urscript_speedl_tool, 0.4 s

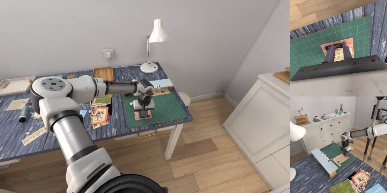R -14 607 457, -7 100 -1, -98 -7 -19, 24. Camera 1380, 0 70 72, 100 0 0

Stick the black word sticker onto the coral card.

speedl(in_tool([0.000, -0.037, -0.021, 0.19, 0.01, 0.00]), a=5)
rq_move(180)
